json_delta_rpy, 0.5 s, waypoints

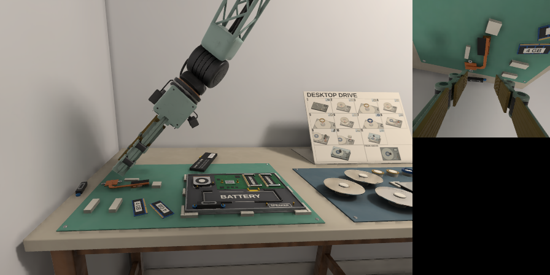R 963 -497 80, 66 10 -74, -14 99 1, 63. Base. Camera 781 57 288, -7 -97 -25, -100 6 1

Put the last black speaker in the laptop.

{"arm": {"position": {"x": 106.0, "y": 0.7, "z": -11.1}, "rotation": {"roll": 0.1, "pitch": -3.2, "yaw": 3.4}}}
